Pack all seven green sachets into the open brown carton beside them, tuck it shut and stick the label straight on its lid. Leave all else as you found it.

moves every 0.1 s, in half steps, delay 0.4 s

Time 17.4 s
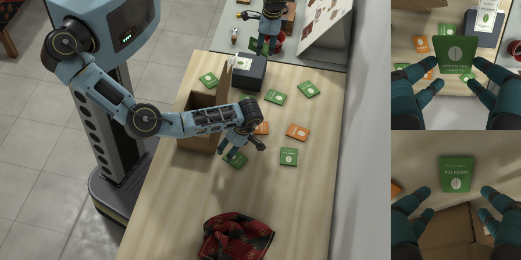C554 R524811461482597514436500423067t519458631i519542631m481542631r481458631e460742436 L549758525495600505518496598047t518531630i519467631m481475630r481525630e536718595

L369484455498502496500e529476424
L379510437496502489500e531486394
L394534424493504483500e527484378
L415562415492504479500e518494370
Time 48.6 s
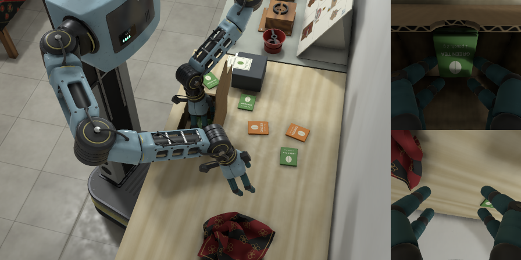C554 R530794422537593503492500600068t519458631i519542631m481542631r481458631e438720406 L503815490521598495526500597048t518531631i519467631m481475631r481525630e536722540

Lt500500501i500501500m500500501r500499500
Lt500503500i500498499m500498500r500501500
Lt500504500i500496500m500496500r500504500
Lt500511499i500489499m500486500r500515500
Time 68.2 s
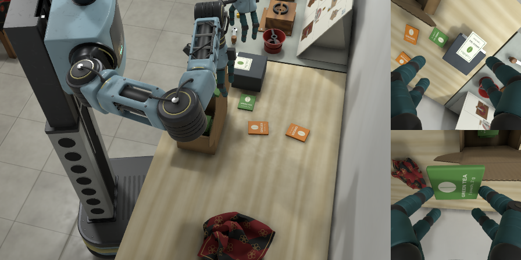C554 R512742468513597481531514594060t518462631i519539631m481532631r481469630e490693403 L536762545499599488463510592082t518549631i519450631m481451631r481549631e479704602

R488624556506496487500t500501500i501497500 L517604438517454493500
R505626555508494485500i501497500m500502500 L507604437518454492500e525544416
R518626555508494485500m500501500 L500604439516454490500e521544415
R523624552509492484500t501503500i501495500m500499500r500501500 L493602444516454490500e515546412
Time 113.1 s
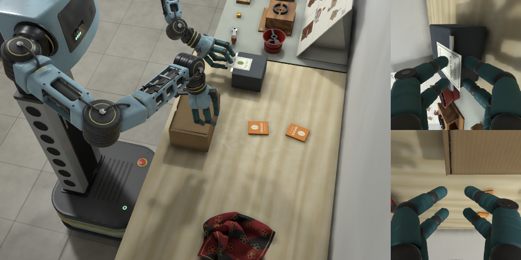C554 R505784471524597494524500597022t518481631i519519631m481519631r481481631e439722420 L524807556584550476452587513021t518519631i519482631m481482631r481518631e457732625

Lm500506500
Lt500495500i500505500m500506500r500495500
Lt500495500i500505500m500505500r500495500
Li500505500m500506500r500495500
Lt500495500i500505500m500506500r500495500
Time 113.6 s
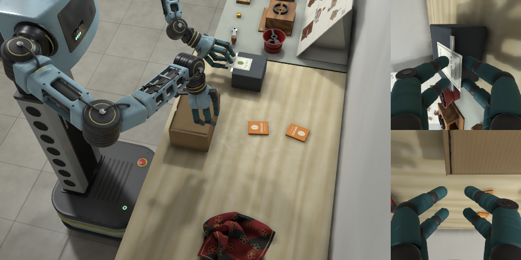C554 R505784471524597494524500597022t518481631i519519631m481519631r481481631e439722420 L524807556584550476452587513016t518516631i519484631m481484631r481516631e457732625

Lt500495500i500505500m500506500r500495500
Lt500495500i500505500r500495500
Lt500499499i500502499m500503498r500498499
Lt500497498i500507497m500508496r500494497
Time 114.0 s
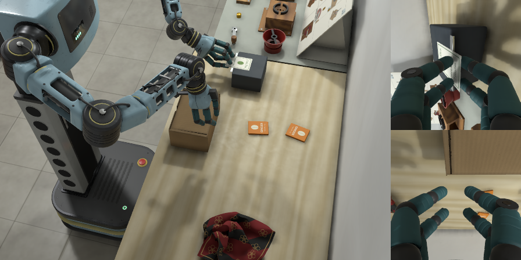C554 R505784471524597494524500597022t518481631i519519631m481519631r481481631e439722420 L524807556584550476452587513005t518511631i519489631m481490631r481511631e457732625

Lt500495497i500510495m500512494r500491495
L494494500
L487482502i500508496m500511495
L478468504m500510495
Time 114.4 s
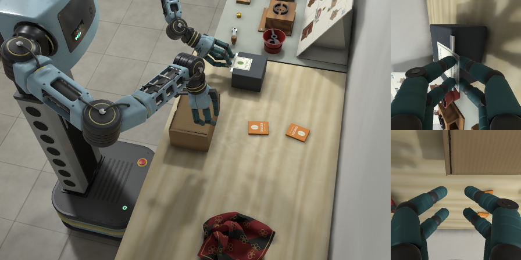C554 R505784471524597494524500597022t518481631i519519631m481519631r481481631e439722420 L524807556584550476452587513000t518507632i519492632m481493632r481508632e457732625

L468450506
R496498499500500500500 L464436505
R497498500 L463432500
L462434480500500500500
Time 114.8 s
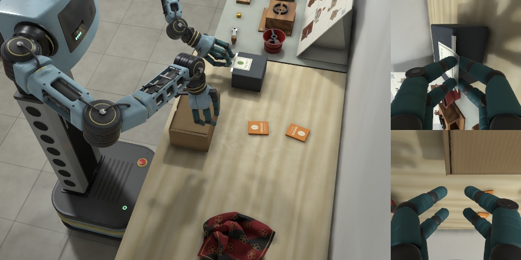C554 R506784471524597494524500597022t518481631i519519631m481519631r481481631e439722420 L524806556584549476452587513000t518507630i519494631m481494631r481507631e457731625

L460440452
L454446422e531512474
L451452398502500501500
L448460386
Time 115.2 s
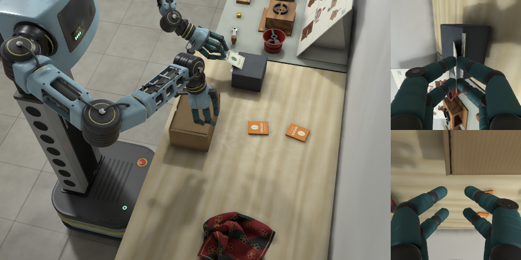C554 R505784471524597494524500597022t518481631i519519631m481519631r481481631e439722420 L518797557583550477452587513000t518507630i519494630m481494631r481507630e453726630

L449466379502498501500
L448474377502498501500
L446480376e557562386
L445490375502498501500e548562375
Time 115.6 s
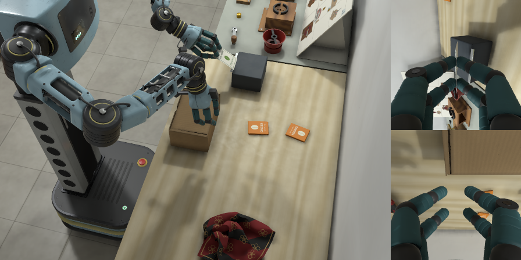C554 R505784471524597494524500597022t518481631i519519631m481519631r481481631e440722420 L512788547583550477452586513000t518507630i519494630m481494631r481507630e456727627

L445500375500498503500e536560367
L448508377e522556368
L449518382499500504500e508550372
L455522397499500504500
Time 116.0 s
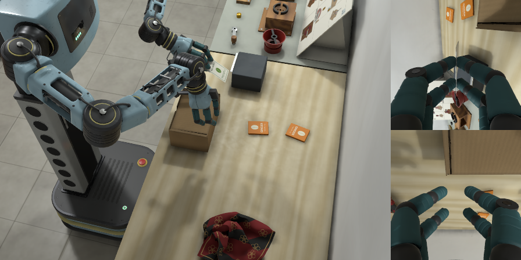C554 R505784471524597494524500597022t518481631i519519631m481519631r481481631e440722420 L504783527583551478451586514000t518507630i519494630m481494631r481507630e466737612

L464520416499500504500
L473514442
L485508468
hold
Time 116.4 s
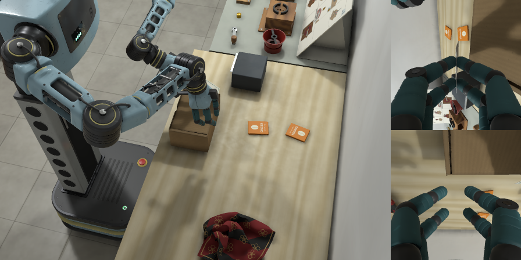C554 R505784471524597494524500597022t518481631i519519631m481519631r481481631e440722420 L495784506583552479449585513000t518507630i519494630m481494631r481507630e470746591

hold
hold
hold
hold
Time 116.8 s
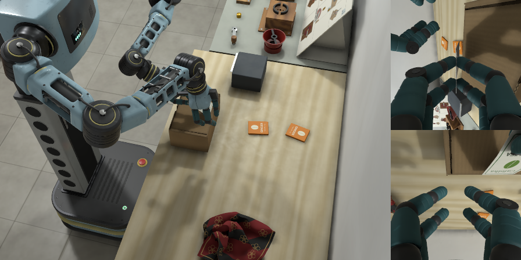C554 R505784471524597494524500597022t518481631i519519631m481519631r481481631e440722420 L491787495582554480448584513000t518507630i519494630m481494631r481507630e469751578

hold
L499500504
hold
hold
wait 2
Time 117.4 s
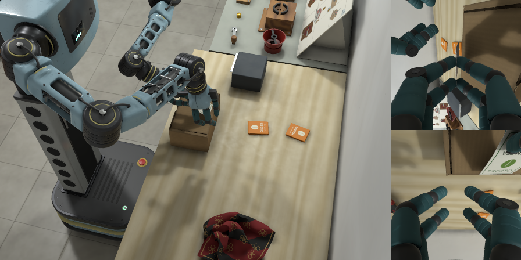C554 R505784471524597494524500597022t518481631i519519631m481519631r481481631e440722420 L490788494582554479448584513000t518507630i519494630m481494631r481507630e469751578

R501508520500500506500 L498508499502500501500
R506516542502500510500 L498518499
R509526569504500517500 L494526500
R511532584506500521500 L492526503
R510534586504502520500 L488526505
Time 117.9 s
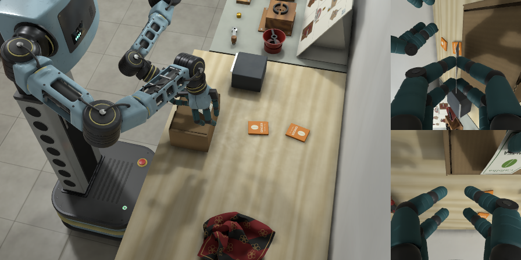C554 R505784471524597494524500597022t518481631i519519631m481519631r481481631e440722420 L490788495582554479448584513000t518507630i519494630m481494631r481507630e469751579

R507536575504502517500 L485524505e496504499
R495540551 L480524504
R489544528 L482520503
R488542511 L485516502
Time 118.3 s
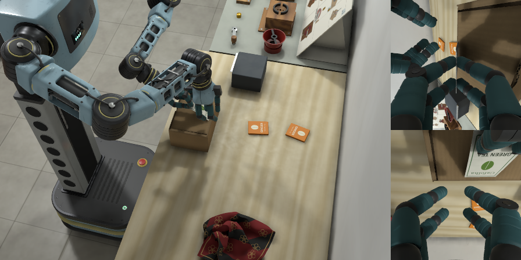C554 R507788480515599496524500597022t518481631i519519631m481519631r481481631e445724429 L490791494581555480447584514000t518507630i519494630m481494631r481507630e468752578

R490536502
R494530500
R497526500
R497518500
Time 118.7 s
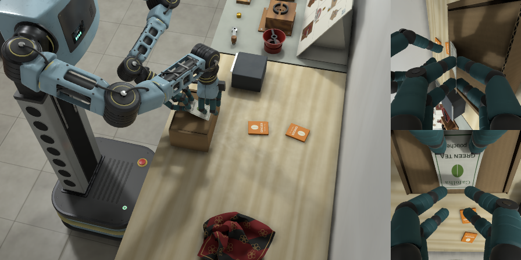C554 R507795490508600497525501597022t518481631i519519631m481519631r481481631e448728439 L488795495581555479447584513000t518507630i519494630m481494631r481507630e467754578

hold
Ri500500501
Rt500500501
hold
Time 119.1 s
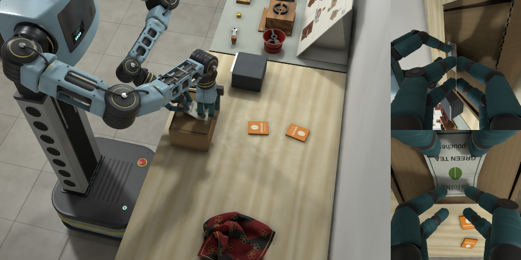C554 R506800490508600498525500597022t518481631i519519631m481519631r481481631e448730440 L487797495581555479447584513000t518507630i519494630m481494631r481507630e466754578

hold
Lt500498499i500504498m500504498r500496498
Lt500499500i500499500m500501500r500501500
Lt500502500i500498500m500498500r500502500
Lt500504500i500496500m500496500r500504500
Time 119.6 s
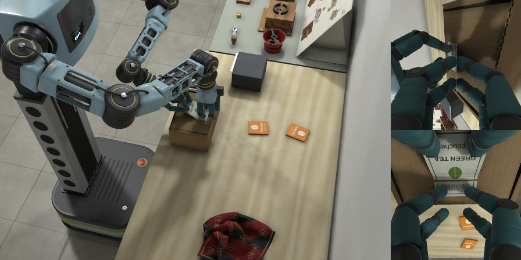C554 R506800490508600498525500597022t518481631i519519631m481519631r481481631e448730440 L487797495581555479447584514000t518507630i519494630m481494631r481507630e466754578

Lt500512500i500489500m500487500r500511500
Ri500499501 Lt500517500i500486500m500485500r500517500
Lt500517500m500487500r500518500
Lt500513500r500515500
Lt500508499i500496500
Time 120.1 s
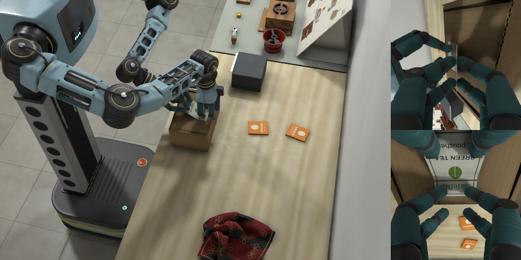C554 R506800490507600498525500597022t518481631i519519631m481519631r481481631e448730440 L487797495581555479447584514000t518508630i519492630m481493631r481509630e466754578

Ri500500501 Li500500501m500502500r500504500
Lt500496500i500506499m500508499r500492499
Lt500492499i500511497m500512497r500486498
Lt500492500
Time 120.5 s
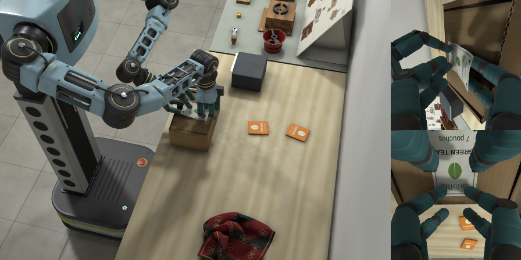C554 R506800490507600498525500597022t519481631i519519631m481519631r481481631e448730440 L487797495581555479447584513031t518527631i519479631m481479631r481526631e466754578

Lt500493499
Li500504499
Lt500499500i500499501m500499501r500501500
Lt500500501i500499502r500501501
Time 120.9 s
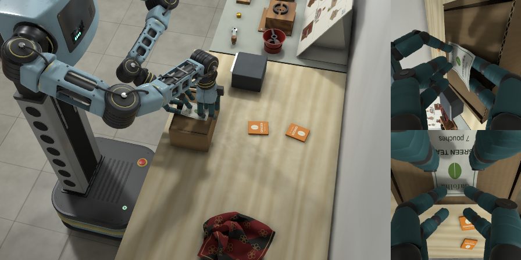C554 R506800490507600498525500597022t519481631i519519631m481519631r481481631e448730440 L487797495581554479447584513027t518525630i519483630m481484630r481523630e466754578

Li500498502m500498502r500502501
Lm500499501
Rt500501500 L493498502502500504500i500500499m500501500r500500499
Ri500501500 L487496502502500510500t500501499m500500499r500500499
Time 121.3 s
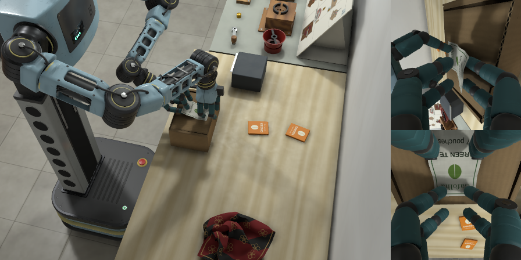C554 R506800490507600498525500597022t519481631i519519631m481519631r481481631e448730440 L487797495581555479447584513014t518519629i519489628m481489628r481516629e466754578

L480494504504500514500t500503499i500498499m500498499r500502499
L473492506504500514500t500504499m500497499r500502499
L472492508504500514500i500497500
L473494506504500514500m500498500
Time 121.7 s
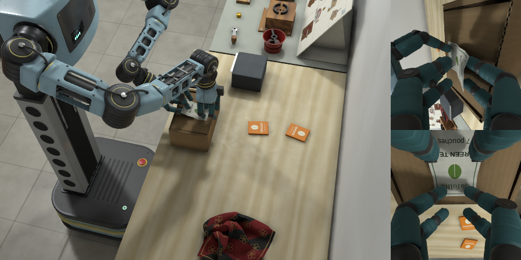C554 R506800490508600498525500597022t519481631i519519631m481519631r481481631e448730440 L486797496581555479447584514016t518520630i519487630m481488630r481518630e466754578

R500510497i500502502
Rt500498501i500503502
Rt499497501 Li500496500m500495500r500501500
Rt499497502i500504502 Lt500500501i500494501m500493501r500502501
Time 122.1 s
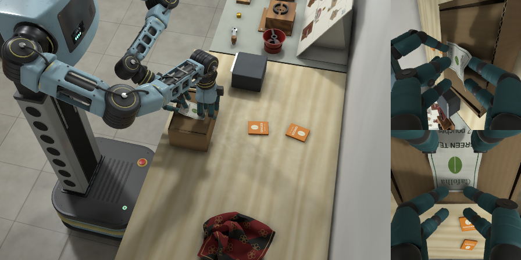C554 R506800491507600498525500597018t519483630i519518630m481519631r481481631e448731440 L484796496577561481441579515021t518523630i519486629m481486629r481521630e466754579

Li500493502m500492502r500503501
Ri500505502 L500500500t500500501i500494502
Rt499496501 Lr500502501
Ri500505502 Lt500501501m500498501r500502501
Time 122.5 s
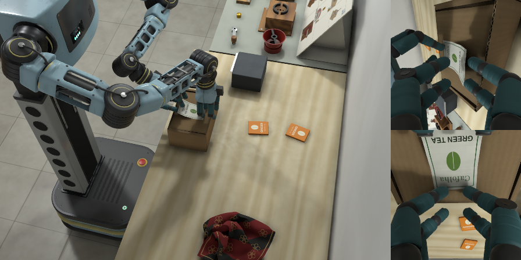C554 R506800491507600498525500597018t519483630i519517630m481519631r481481631e448731440 L482795497574564481438577516023t518524630i519484629m481484629r481521629e466754579

Rt499495501i500506502 L501500498
Rt500495502 Li500499500
Rt500495502 Lm500499500
Rt500494502i500507502
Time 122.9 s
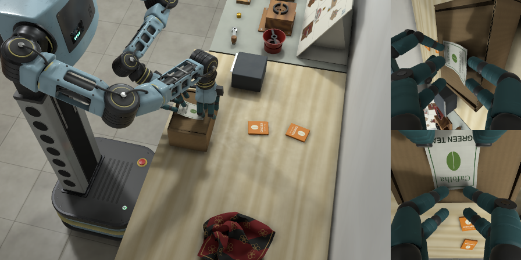C554 R506800491507600498525500597018t519483631i519517631m481519631r481481631e448731440 L482796497574564481438576516030t518524631i519477631m481477631r481523630e466754579

hold
Ri500508502
Rt500493502
R500506497i500509502
